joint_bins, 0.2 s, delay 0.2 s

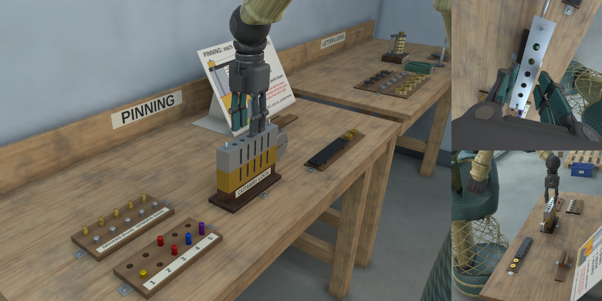R joints 160 -10 -35 119 24 -52 -117, 558 -433 186, 0 0 -100, -94 33 0, 40. Torso joints 500. Camera 303 390 564, 32 -83 -46, -94 -35 -1

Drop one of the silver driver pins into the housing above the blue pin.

125 122 138 123 133 125 138 61 128
